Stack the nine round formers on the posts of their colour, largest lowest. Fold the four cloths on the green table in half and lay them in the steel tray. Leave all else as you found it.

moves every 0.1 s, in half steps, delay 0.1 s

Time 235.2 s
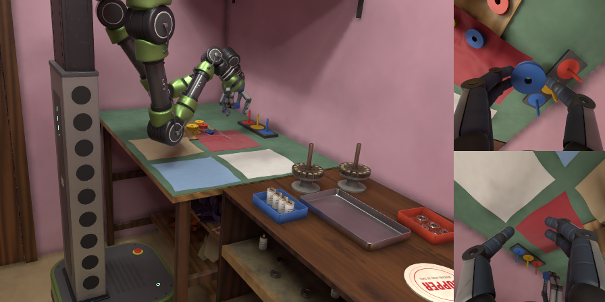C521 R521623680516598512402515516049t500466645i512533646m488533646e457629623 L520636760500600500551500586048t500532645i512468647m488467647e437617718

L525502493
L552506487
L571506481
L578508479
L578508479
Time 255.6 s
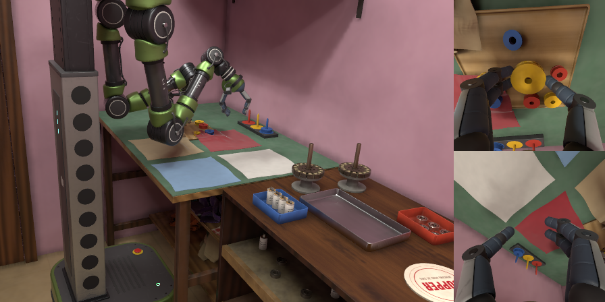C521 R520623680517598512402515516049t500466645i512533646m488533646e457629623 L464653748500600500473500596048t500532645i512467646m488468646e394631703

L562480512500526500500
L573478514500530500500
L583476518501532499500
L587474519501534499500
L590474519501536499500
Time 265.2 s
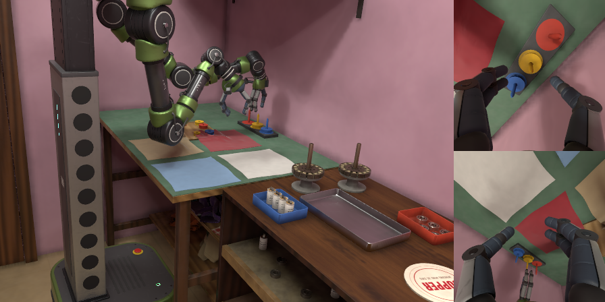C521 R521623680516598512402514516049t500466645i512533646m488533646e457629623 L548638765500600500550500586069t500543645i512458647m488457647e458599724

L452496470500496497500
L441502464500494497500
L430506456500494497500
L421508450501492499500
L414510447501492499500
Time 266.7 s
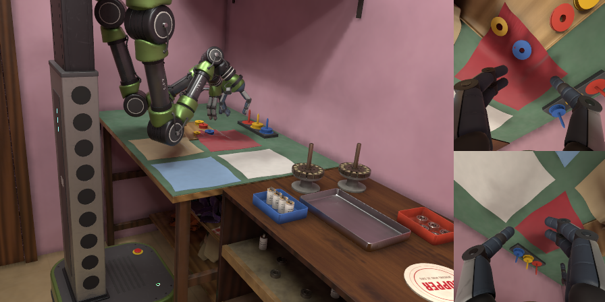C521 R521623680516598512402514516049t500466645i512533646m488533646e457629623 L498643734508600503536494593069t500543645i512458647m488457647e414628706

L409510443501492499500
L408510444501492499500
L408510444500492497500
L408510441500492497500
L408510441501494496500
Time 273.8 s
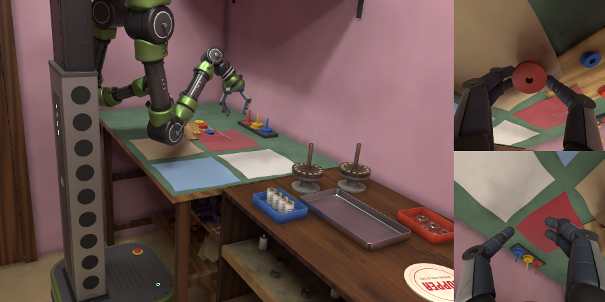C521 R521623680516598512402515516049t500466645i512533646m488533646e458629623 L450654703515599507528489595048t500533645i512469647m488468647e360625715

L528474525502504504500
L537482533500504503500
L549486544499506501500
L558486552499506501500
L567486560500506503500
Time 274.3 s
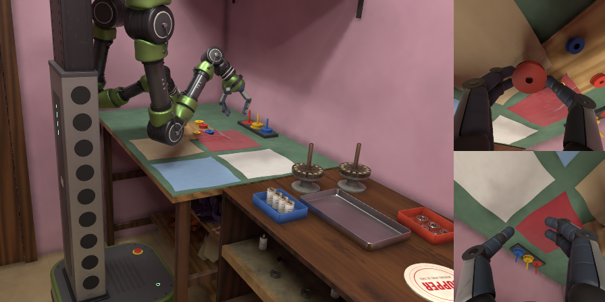C521 R521623680516598512402515516049t500466645i512533646m488533646e458629623 L457649710512599506532490594048t500533645i512469647m488468647e366628708

L571484564500506503500
L573484565499506504500
L573482565499506504500
L573482565499508504500
L572484567500508503500
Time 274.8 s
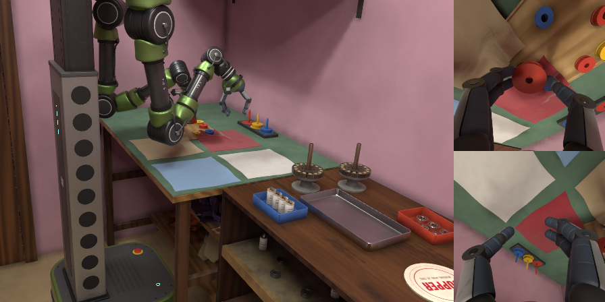C521 R521623680517598512402515516049t500466645i512533646m488533646e458629623 L473646724509600504537493593048t500533645i512469647m488468647e383631702

L572484567500508503500
L572484567500506503500
L573482565500506503500
L573484565500506503500
L573484565499506504500
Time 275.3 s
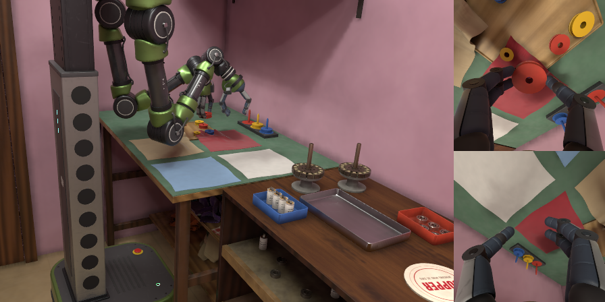C521 R521623680517598512402515516049t500466645i512533646m488533646e457629623 L489643739506600503542495591048t500533645i512469647m488468647e403630705

L573484565499506504500
L573482565497508503500
L572482567499508501500
L572484567499508501500
L573484565500506503500
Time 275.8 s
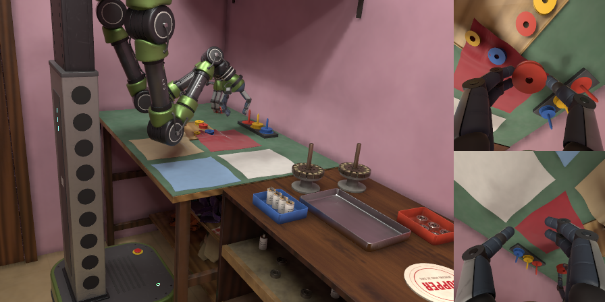C521 R521623680517598512402515516049t500466645i512533646m488533646e457629623 L505640753502600501547498588048t500533645i512469647m488468647e422626712

L573486565500506503500
L573488565500506503500
L572490567
L572494567500502500500
L568496561
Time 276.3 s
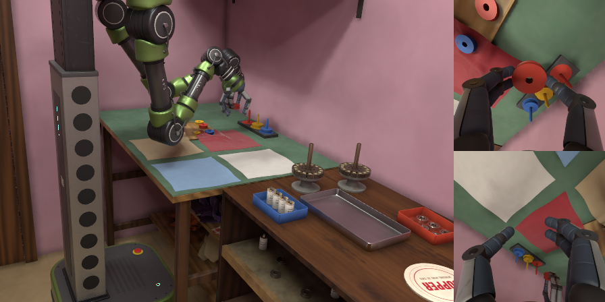C521 R521623680517598512402515516049t500466645i512533646m488533646e457629623 L521638768499600500550500586048t500533645i512469647m488468647e438617721

L565498559
L558500552
L551500545
L542500537
L533502529
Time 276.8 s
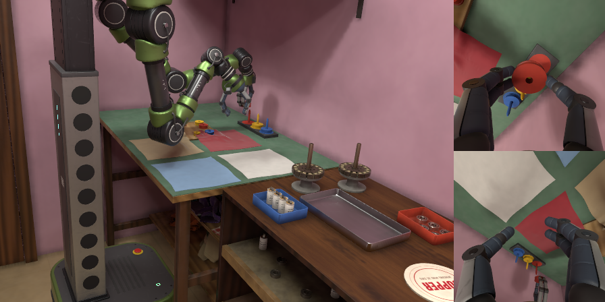C521 R521623680517598512402515516049t500466645i512533646m488533646e457629623 L534638779499600500551501586048t500533645i512469647m488468647e449606729

L524508521
L516514515
L509514508
L503514503
hold
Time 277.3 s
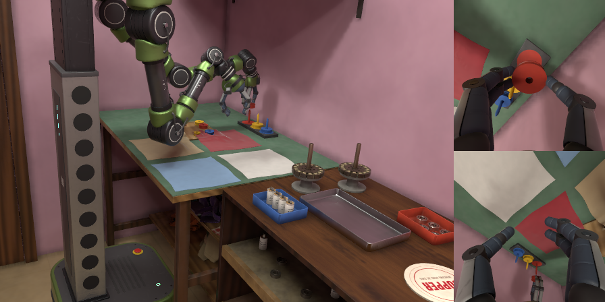C521 R521623680516598512402515516049t500466645i512533646m488533646e457629623 L540641784500600500551500586048t500533645i512469647m488468647e454601732

hold
hold
hold
L499500499
L500502497
L498506496
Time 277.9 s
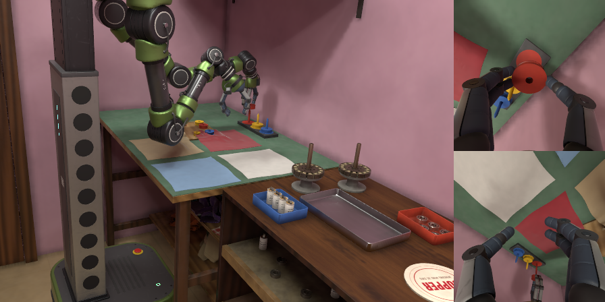C521 R521623680516598512402514516049t500466645i512533646m488533646e457629623 L540642784500600500551500586048t500533645i512469647m488468647e454601732

L498506496
L497508497
L499508499
L499510499
L499510499
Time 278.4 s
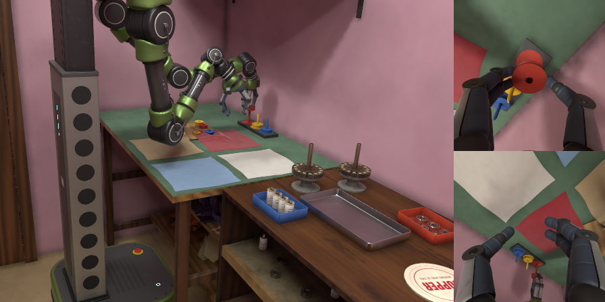C521 R521623680516598512402515516049t500466645i512533646m488533646e457629623 L540643784500600500550500586048t500533645i512469647m488468647e453601732

L499510499
L499508499
L499508499
L499510499
L499512499
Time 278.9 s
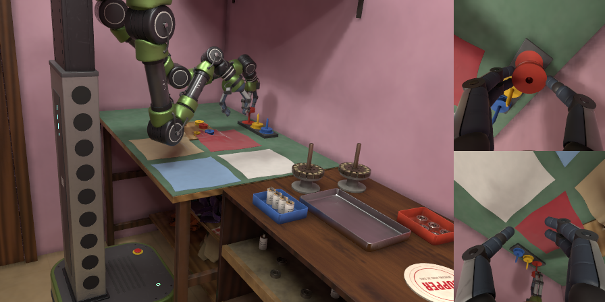C521 R521623680516598512402515516049t500466645i512533646m488533646e457629623 L540646784500600500551500586048t500533645i512469647m488468647e453601732

L499512499
L499512499
L497512497
L497512497
L499512499
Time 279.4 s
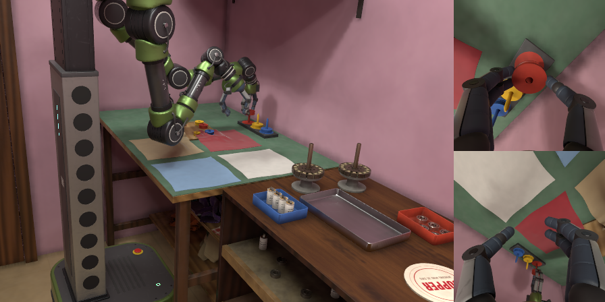C521 R521623680516598512402514516049t500466645i512533646m488533646e457629623 L540649784500600500550500586048t500533645i512469647m488468647e453602731

L499510499
L499510499
L499512499
L499512499
L499512499
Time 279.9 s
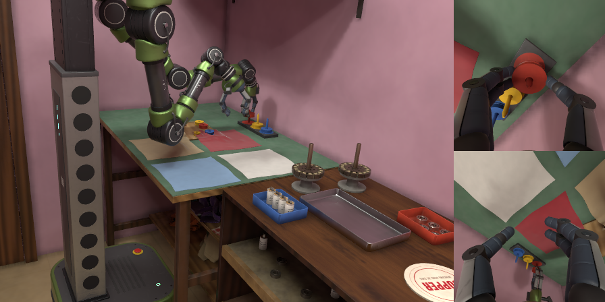C521 R521623680516598512402515516049t500466645i512533646m488533646e457629623 L540652784500600500551500586048t500533645i512469647m488468647e453602731

L499512499
L499512499
L499512499
L499512499
L499512499
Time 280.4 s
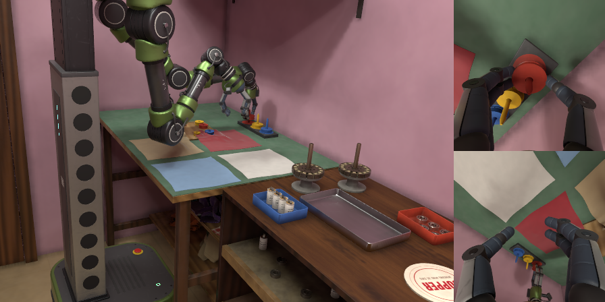C521 R521623680516598512402515516049t500466645i512533646m488533646e457629623 L540655784500600500551500586048t500533645i512469647m488468647e453602731

L499512499
L499510499
L499510499
L497510497
L497510497
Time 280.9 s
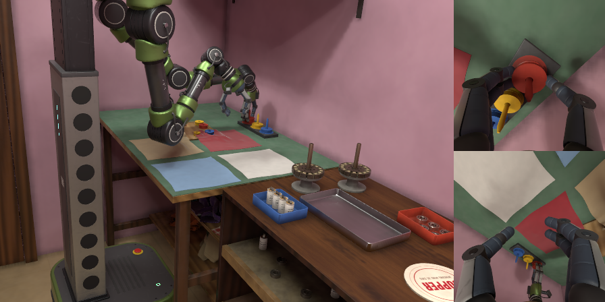C521 R521623680516598512402515516049t500466645i512533646m488533646e457629623 L540658784500600500551500586048t500533645i512469647m488468647e453602731

L499508499
L499504499
L499502499
hold
hold
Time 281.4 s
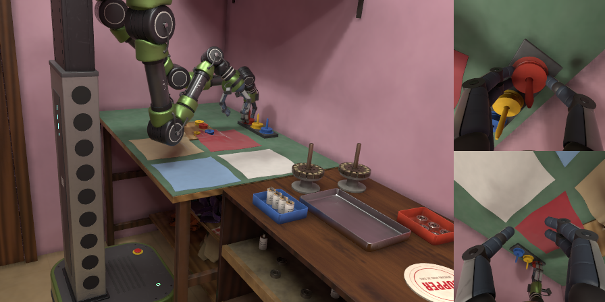C521 R521623680516598512402514516049t500466645i512533646m488533646e457629623 L540660784500600500551500586048t500533645i512469647m488468647e453602731

hold
Lt500489498i500508499m500508499
Lt500496500i500503500m500503500
Lt500501500i500499500m500499500
Lt500502500i500498500m500498500
Lt500503500i500497500m500497500
Lt500504500i500496500m500496500
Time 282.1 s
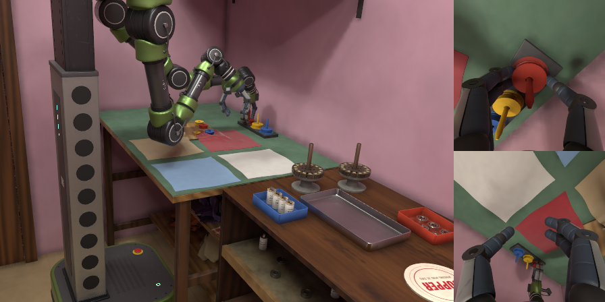C521 R521623680516598512402515516049t500466645i512533646m488533646e457629623 L540660783500600500551500586051t500535646i512468647m488467647e452602731

Lt500505500i500494500m500495500
Lt500503500
hold
hold
hold
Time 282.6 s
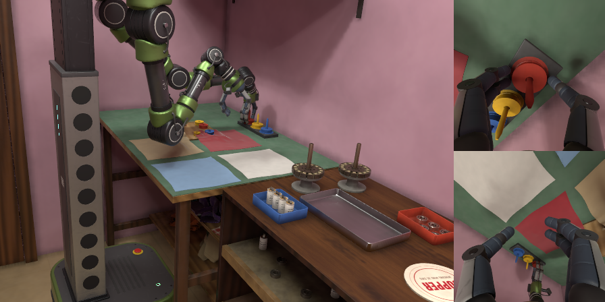C521 R521623680516598512402515516049t500466645i512533646m488533646e457629623 L540660783500600500551500586061t500540646i512462647m488462647e452602731

L497492500
L497482500
L499470499
L499458499
L499444499
L499434499
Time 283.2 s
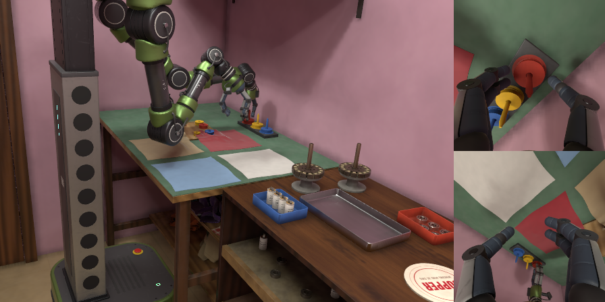C521 R521623680516598512402515516049t500466645i512533646m488533646e457629623 L540656784500600500550500586062t500540646i512461647m488461647e452602731

L499432499
L497434497
L496442496
L491452495
L485466492
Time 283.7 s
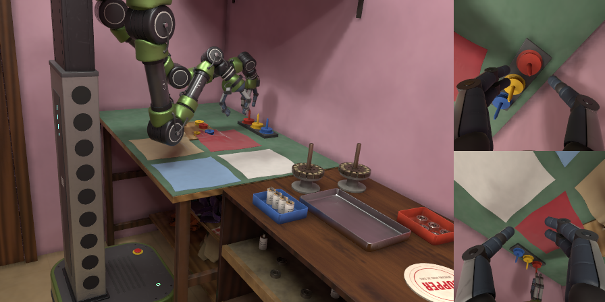C521 R521623680516598512402514516049t500466645i512533646m488533646e457629623 L540642783500600500550500586062t500540646i512461647m488461647e453601732

L477476490500498500500
L468488485500494500500
L458496481500492500500
L446506476500492500500
L436510469500492500500
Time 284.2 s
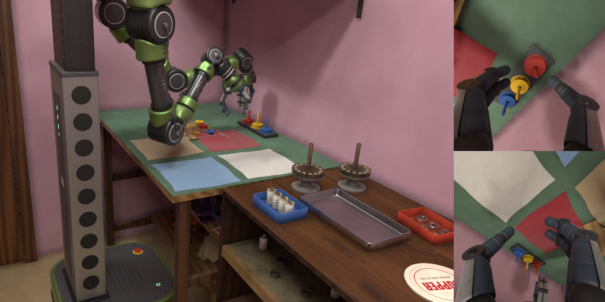C521 R521623680516598512402514516049t500466645i512533646m488533646e457629623 L534638781501600500548499588062t500540646i512461647m488461647e450605730

L424514464499490501500
L414514461499488501500
L409516458499486501500
L406518456500486500500
L406518456500486500500
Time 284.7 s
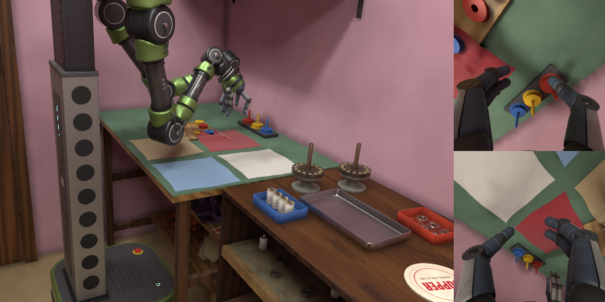C521 R521623680516598512402514516049t500466645i512533646m488533646e457629623 L519641774501600500541500591062t500540646i512461647m488461647e438616724

L404518457500488503500
L409516458500488503500
L413516459499488501500
L420514463499488501500
L429514468499490501500
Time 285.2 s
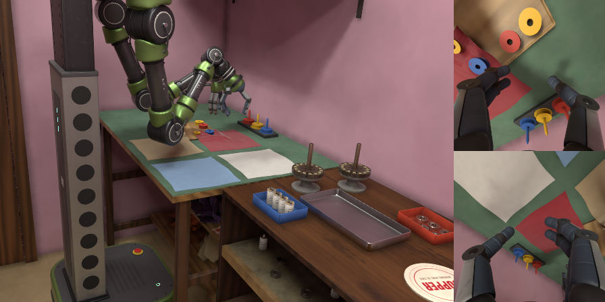C521 R521623680516598512402514516049t500466645i512533646m488533646e457629623 L497645764501600500532499595062t500540646i512461647m488461647e421625716

L442516472500490500500
L451520477500492500500
L462528482
L472534486
L483536492
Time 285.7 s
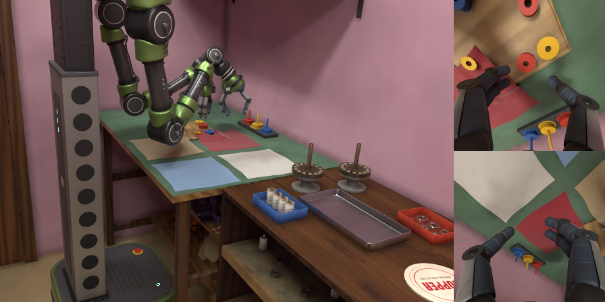C521 R520623680516598512402514516049t500466645i512533646m488533646e457629623 L486650759501600500526500597062t500540646i512461647m488461647e410629710

L491534495
L494528497
L497518497
L499510499500498500500
L499504499
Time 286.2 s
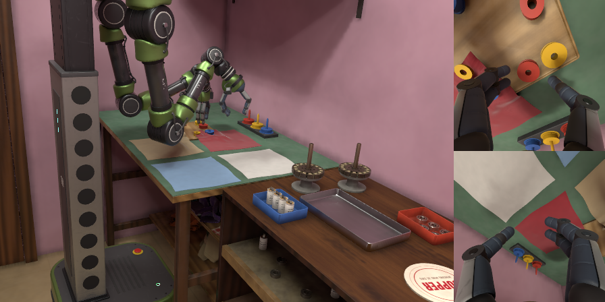C521 R521623680516598512402514516049t500466645i512533646m488533646e457629623 L484656759500600500526500597062t500540646i512461647m488461647e405630709

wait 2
Lt500496500i500504500m500504500
L499502499t500497500i500502500m500502500
L499506499t500493499i500506499m500506499
L499510499t500498500i500501500m500502500
L500512497t500494499i500506499m500506499
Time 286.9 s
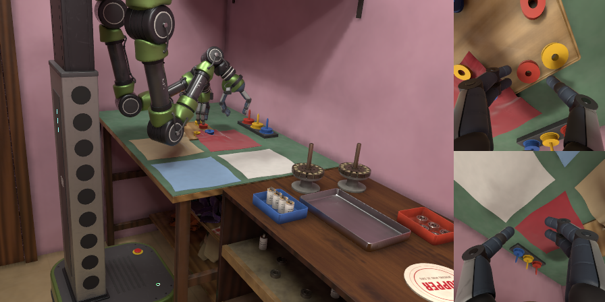C521 R521623680516598512402515516049t500466645i512533646m488533646e457629623 L484657759500600500525500597056t500536645i512464647m488464647e405630708

L500512497t500501500i500501500m500501500
L499512499
L499512499m500498500
L499512499
L499510499i500499500m500499500
